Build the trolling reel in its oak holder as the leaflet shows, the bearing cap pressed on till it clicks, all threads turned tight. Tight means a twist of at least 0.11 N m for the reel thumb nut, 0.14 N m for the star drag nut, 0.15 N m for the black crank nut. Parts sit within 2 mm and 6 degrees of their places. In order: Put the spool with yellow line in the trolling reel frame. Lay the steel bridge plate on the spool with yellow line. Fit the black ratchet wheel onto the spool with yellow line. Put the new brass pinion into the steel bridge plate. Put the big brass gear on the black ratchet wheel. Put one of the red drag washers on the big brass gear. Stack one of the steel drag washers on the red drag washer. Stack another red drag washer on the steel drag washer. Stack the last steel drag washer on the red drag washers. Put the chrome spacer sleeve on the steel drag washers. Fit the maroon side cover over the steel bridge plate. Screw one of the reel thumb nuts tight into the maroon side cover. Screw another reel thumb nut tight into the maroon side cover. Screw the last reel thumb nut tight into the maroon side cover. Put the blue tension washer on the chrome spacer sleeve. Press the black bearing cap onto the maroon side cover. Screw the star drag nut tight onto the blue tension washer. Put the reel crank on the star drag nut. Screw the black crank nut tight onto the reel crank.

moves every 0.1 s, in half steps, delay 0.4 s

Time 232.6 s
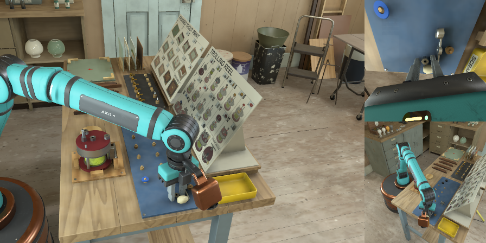C533 R503682431500600500583500556027

R496472501500488500500
R489456506499466499500
R476446510499434499500
R457444517500408500500
R441446520501390499500
R431448524501386499500
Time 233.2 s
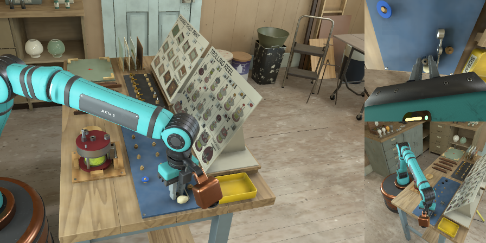C533 R503680431499600500581500559016

R422452527501382499500
R419454529500382500500
R415458531501382501500
R412460531501382501500
R409460531501382501500
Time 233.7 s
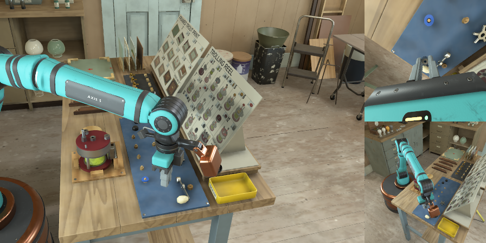C533 R493670434500600500524500597016

R408460532500380500500
R407462534500382500500
R405464535500382500500
R404466533501382501500
R404468533500382503500
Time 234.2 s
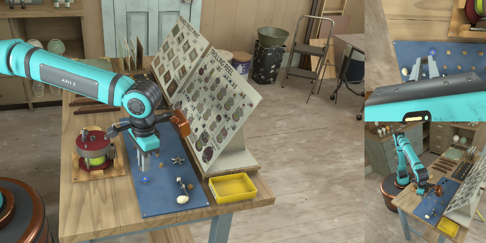C533 R476662441500600500441500581016

R404468533500382503500
R404470533499382501500
R404470533500380500500
R407474534500382500500
R411476532501388501500
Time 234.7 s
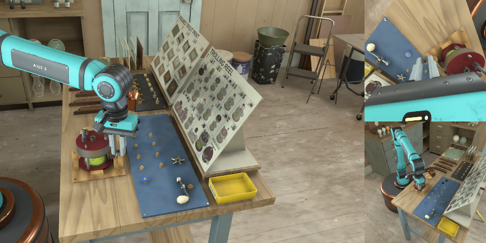C533 R456655448501600500400501507016

R424482528500402503500
R441488520499422501500
R462494513499448501500
hold
hold
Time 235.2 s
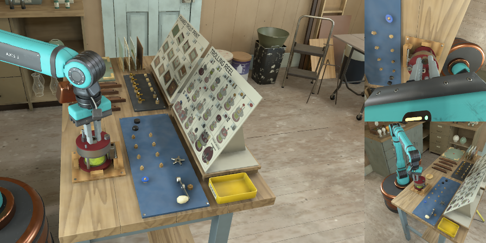C533 R437650454501600500429501430016

hold
R497496500500500500500
hold
R497498500
R497506500
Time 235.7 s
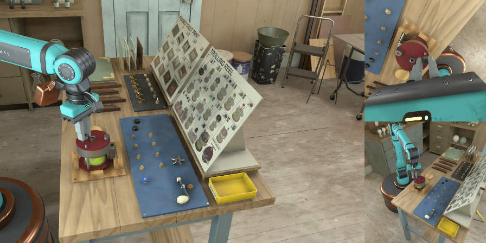C533 R431649456500600500453500412016

R497516500
R497524500
R497526500
R497524500
R497520500
R496518501
R496516501
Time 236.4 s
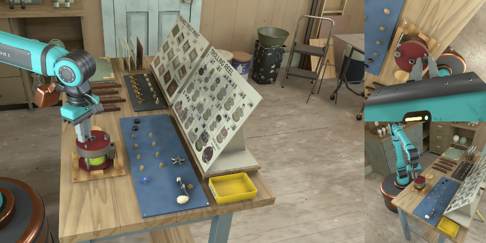C533 R431652456500600500453500412016

R497512500
hold
hold
R497500500500546500500
R497500500500592500500
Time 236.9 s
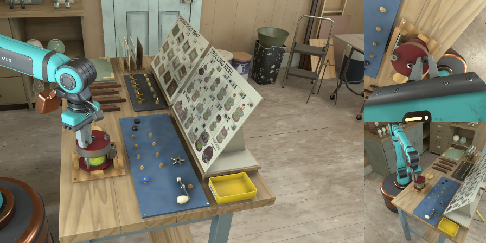C533 R431657456500600500453500412016

R497500500500630500500
R497500500500642500500
R497500500500644500500
R497500500500644500500
R497500500500644500500
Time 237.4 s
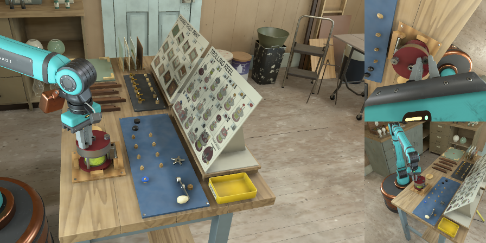C533 R431657456500600500436500423016

R497500500500644500500
R497500500500644500500
R497500500500644500500
R496500501500644500500
R496500501500644500500
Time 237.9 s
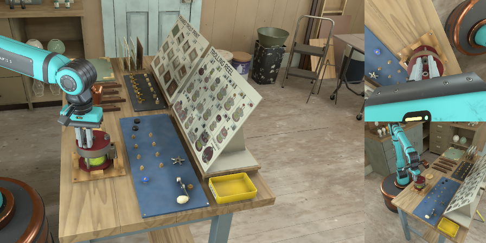C533 R431657456500600500401500516016

R494500500500644500500
R494500500500644500500
R494500500500644500500
R496500501500644500500
R496500501499644501500
